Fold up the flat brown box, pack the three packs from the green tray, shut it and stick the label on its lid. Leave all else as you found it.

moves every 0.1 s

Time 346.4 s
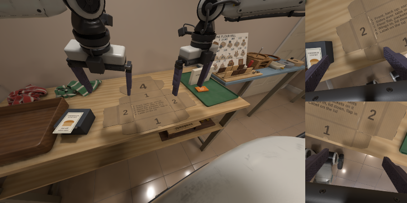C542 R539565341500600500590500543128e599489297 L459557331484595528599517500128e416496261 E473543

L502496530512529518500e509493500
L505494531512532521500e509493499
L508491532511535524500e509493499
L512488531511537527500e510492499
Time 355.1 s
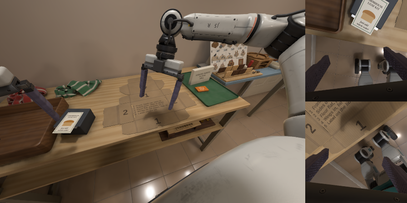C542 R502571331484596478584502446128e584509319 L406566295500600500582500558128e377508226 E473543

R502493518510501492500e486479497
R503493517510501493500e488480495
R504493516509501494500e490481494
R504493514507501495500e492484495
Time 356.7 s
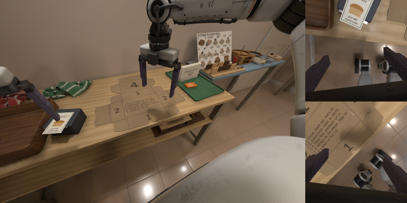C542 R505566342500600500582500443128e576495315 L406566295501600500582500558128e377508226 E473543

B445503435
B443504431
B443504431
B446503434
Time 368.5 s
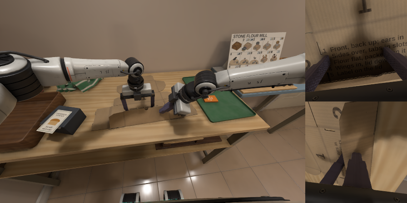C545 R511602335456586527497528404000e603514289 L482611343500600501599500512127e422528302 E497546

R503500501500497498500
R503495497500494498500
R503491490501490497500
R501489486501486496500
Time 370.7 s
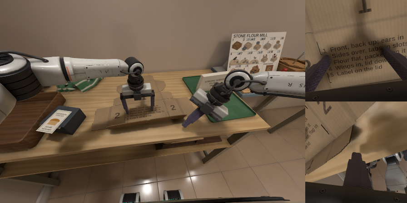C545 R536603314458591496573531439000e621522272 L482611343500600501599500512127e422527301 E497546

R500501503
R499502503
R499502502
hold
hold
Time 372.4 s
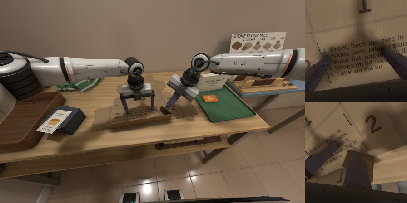C545 R516600335458591493577531444000e599521293 L482611343500600501599500512127e422527301 E497546

R485505480
R491505488
R501501502
R510497517
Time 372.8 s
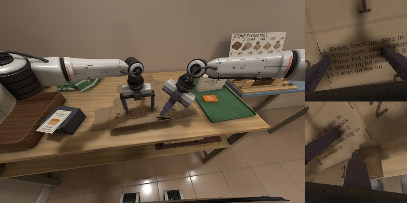C545 R512601330458591494577531444000e599520293 L482611343500600501599500512127e422527301 E497546

R517497531499502499500e497501502
R520498539498504497500e490500506
R521500545498508493500e481498510
R521503548497513489500
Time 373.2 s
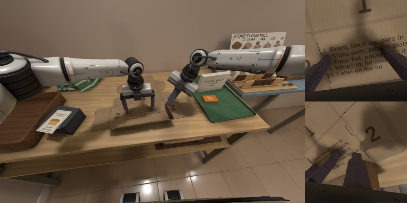C545 R520600345463593494574526438000e595520296 L482611343500600501599500512127e422527301 E497546

R521503548497517486500
R521504545498520485500
R521506542499521485500
R520508540499521485500
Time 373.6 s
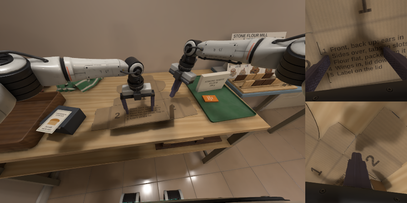C545 R530601364481598497557509418000e579520302 L482611343500600501599500512127e422527301 E497546

R518509536500521486500
R515510530501519488500
R511508521501513492500
R506505513501507495500
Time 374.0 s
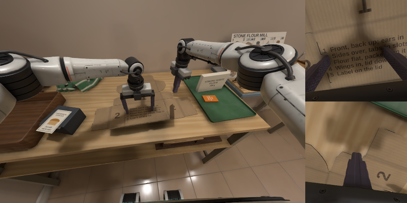C545 R537604376497600499534500406000e561527306 L482611343500600501599500512127e422527301 E497546

R504503507501504497500
hold
hold
hold
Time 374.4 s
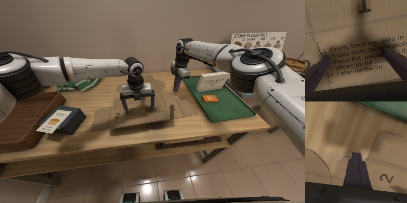C545 R538604377500600500531500405000e559528306 L482611343500600501599500512127e422527301 E497546

R499511503500497500500
R499520503499495500500
R498521502499496500500
R498516502500498500500
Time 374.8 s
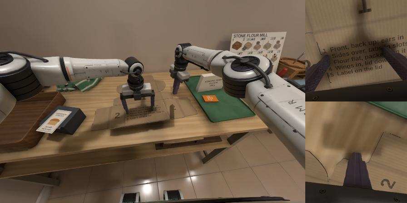C545 R537610378500600500536500407000e556533306 L482611343500600501599500512127e422527301 E497546

R495509501
R493504500
R494502501
hold
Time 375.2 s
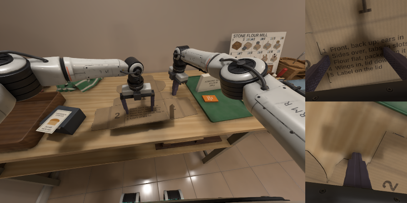C545 R536612378500600500536500407000e555534306 L482611343500600501599500512127e422527301 E497546

R496501502504500502500
R496501502508501504500
R495500501509501505500
R495500501509502505500e532478493
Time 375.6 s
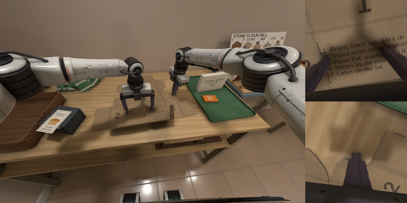C545 R536611378498599510535510407000e568527306 L482611343500600501599500512127e421527301 E497546

R495500500512505506500e534479492
R495499499513509507500e534484491
R494499498510513508500e526490492
R493500498507513509500e522498493
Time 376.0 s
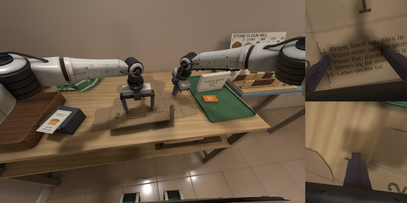C545 R536611378494596529521530407000e581519302 L482611343500600501599500512127e421528301 E497546

R493500499506509512500e525503492
R493499499505505514500e526504491
R492497499503502513500e522505492
R491495499502500509500
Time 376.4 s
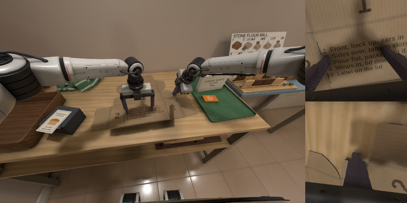C545 R536610377482590539506540409000e591520298 L482611343500600501599500512127e421527301 E497546

R491493500
R491492499500497501500
R489489499500497500500
R487487499499497500500
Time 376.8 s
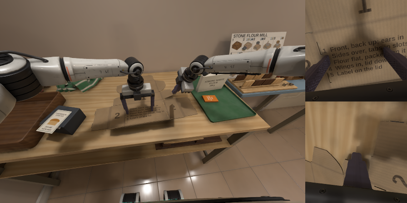C545 R535606377480589540507542409000e592519297 L482611343500600501599500512127e421527301 E497546

R484486498497498500500
R483488498496498500500
R485493498495497502500
R486497499492496503500
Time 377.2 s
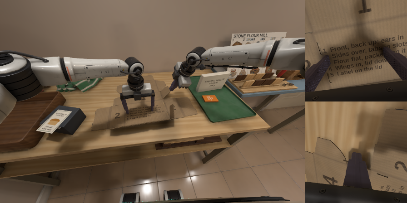C545 R529600376479591535510538408000e589517298 L482611343500600501599500512127e422527301 E497546

R481498499489494505500
R474496498487492507500
R470496497487491508500
R468500497488490510500
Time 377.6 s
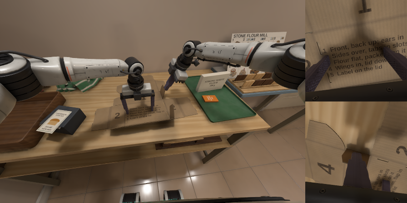C545 R519598375467593515517522404000e580524302 L482611343500600501599500512127e422527301 E497546

R467506497489490511500
R471512498490491510500
R478515499493493508500
R484516501495495507500
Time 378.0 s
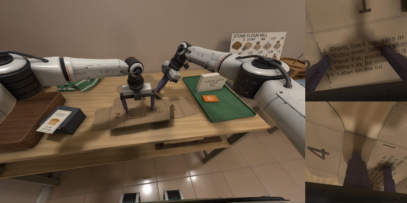C545 R506601373452588496528511405000e564535306 L482611343500600501599500512127e422527301 E497546

R487516501496497505500
R490517500498499503500
R494514501e481511497
R499508502500500500500e486506497
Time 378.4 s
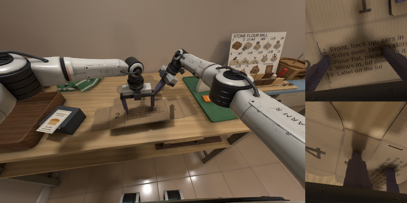C545 R502607373447584492531510405000e550542306 L482611343500600501599500512127e422527301 E497546

R501502502500500499500e501499501
R507491504501501498500e525488505
R513482505502502497500
R519479504504502494500
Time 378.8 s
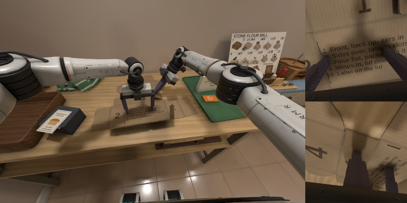C545 R504603374449586494530510405000e558538306 L482611343500600501599500512127e422527301 E497546

R522478502506500491500
R520478499506494492500
R516480498504488493500
R514483498502486494500
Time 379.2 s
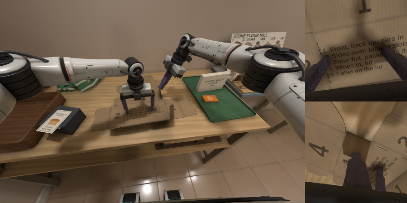C545 R513593373461592498539514409000e568527306 L482611343500600501599500512127e422527301 E497546

R511486499502487495500
R508491500501492497500
R504496501500496498500
R501500501
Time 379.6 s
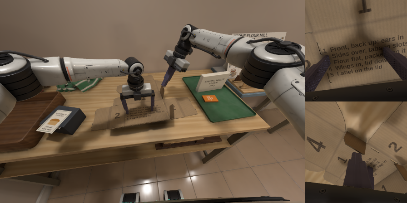C545 R517588372466594495552514415000e565525306 L482611343500600501599500512127e422527301 E497546

hold
R500502501500500500500
hold
hold
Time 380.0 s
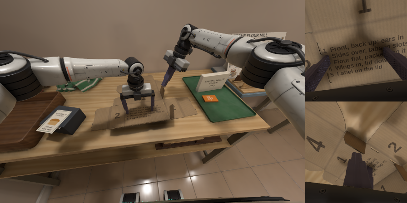C545 R517588372466594495552514416000e566525305 L482611343500600501599500512127e422527301 E497546

hold
hold
hold
R500503502
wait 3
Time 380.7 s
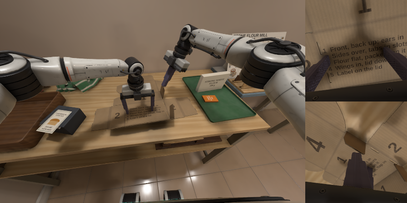C545 R517588372466594495552514416000e565525306 L482611343500600501599500512127e422527301 E497546

R499501498501496499540 L499508499499500500460
R499500493502491498540 L498498502499499500460
R498498487505485497540 L495485506499495500460
R498497481507479496540 L491473510500490500500
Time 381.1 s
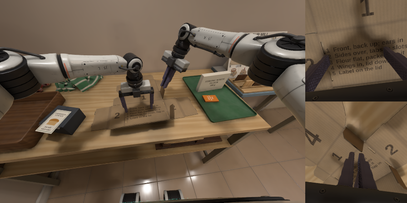C545 R516587367471595494566516427021e569522304 L481607344500600500598500518120e422526300 E497546

R497496478507476495540 L481476510500484500500
R496497478507476494540 L472487509500478500460e484488494
R494498478507475494535 L467493508500475500460
R491499476506475494500 L467494508500474500460
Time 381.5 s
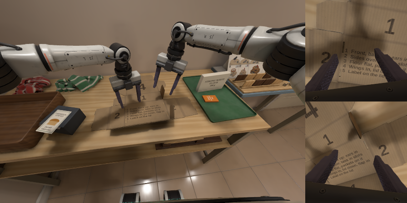C545 R513586357482598496590515459085e574517302 L468601348500600500587500550075e415521298 E497546

R488500475505475493500 L467495508500474500460
R485501475505475493500e491488499 L466495508500474500460
R482502475504475493500 L466495508500475500460
R480505475503476493500 L468496508500475501474
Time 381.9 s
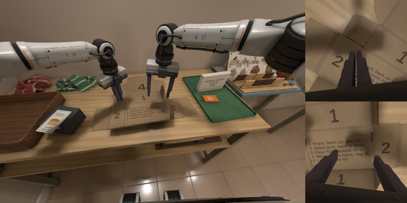C545 R506587346494600498600506497085e571513302 L454598353500600500561500579000e407520295 E497546

R483517479502480494500 L470499508500474501500
R487529485502485495500 L472503509500474500500
R493538492501491497500 L474508510500475500500
R498541497 L477511509500475500500
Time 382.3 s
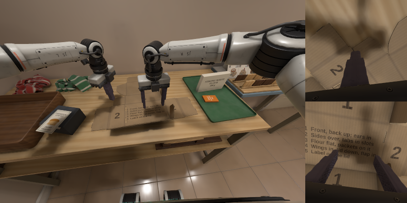C545 R501600341501600500599499517085e565516304 L442600357500600500526500597000e403521294 E497546

R501537499 L481512509500477500500
R500529500 L484511508500481500500
R500521501 L490508505501488501500
R500516500 L495504503501493501500
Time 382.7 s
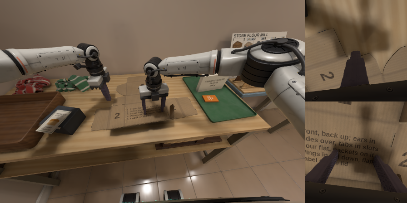C545 R501611341500600500599500517085e564523305 L436604360500600500501500600000e402524294 E497546

R500513500
R500517500 L499502501
R500518500
hold
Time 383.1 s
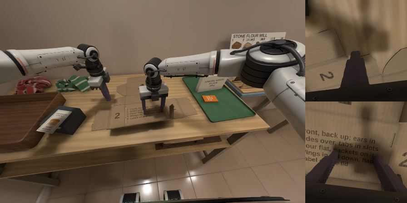C545 R501611342500600500599500517085e564524306 L435604360500600501499499600000e402524294 E497546

hold
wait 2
L500502503
L500503504
hold
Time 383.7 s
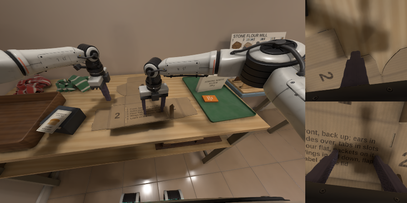C545 R501611342500600500599500517085e564524306 L436604361500600501499499600000e403524295 E497546

hold
hold
L500511503499502500500
L500519504499504500500
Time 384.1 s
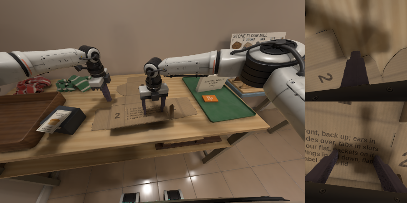C545 R501611342500600500599500517085e564524306 L436607361500600500501500600000e403525295 E497546

R500518500 L500520504500504500500
L501516503
L504509503500501500500
L507504503
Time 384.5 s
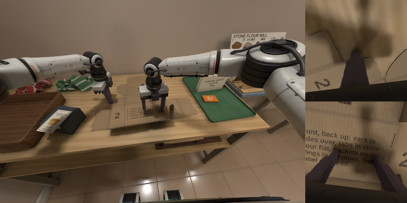C545 R501611342500600500599500517085e564524306 L437612362499600500504500600000e405528296 E497546

L506502503
L505502503501500499500
L504501503507499499500e488490493
L504500503514498499500e475487485
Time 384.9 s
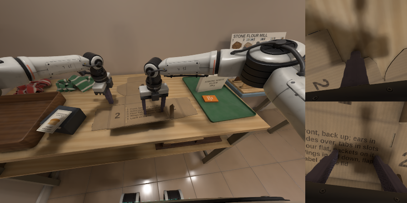C545 R501611342500600500599500516085e564524306 L437612362498600508503492600000e403527295 E497546

L505499503517496499500e473487482
L506499502516492498500e478490484
Re498504500 L507499501513488497500
L507500501511487495500
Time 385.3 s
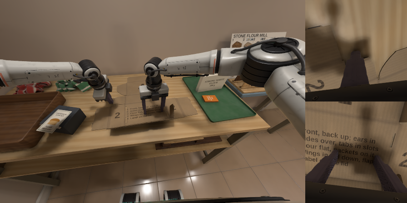C545 R501611342500600500599500516085e564523306 L437611362496595530489469595000e394522289 E497546

L507500501510490492500
L507499501509494489500
L508498501508497489500
L508496501506499491500
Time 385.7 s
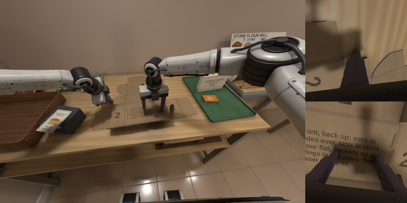C545 R501611342500600500599500516085e564523306 L438610362504590543475459588000e386523283 E497546

L509494502503502495500
L509492502500503498500
L510489502499503500500
L512488503499503500500
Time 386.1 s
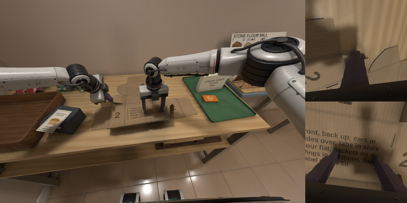C545 R501611342500600500599500516085e564523306 L439605362506590544477458588000e385522282 E497546

L515486503498503499500
L517487504496503498500
L515492504495503497500
L513497504495503496500
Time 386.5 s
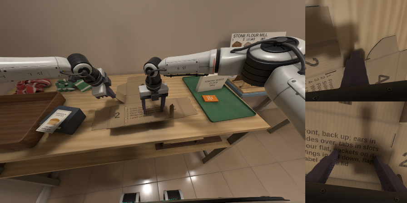C545 R501611342500600501599500516085e563523306 L445599363510592539480464591000e388520284 E497546

L516499505493505493500
L522497507491507490500
L527496509491509487500
L531498509491510486500
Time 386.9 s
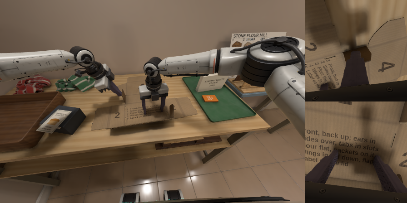C545 R501611342500600501599500516085e563523306 L455597365528593524486479597000e392523288 E497546

L532504509493510486500
L531511509494510486500
L526518509495508487500
L522522508497507489500
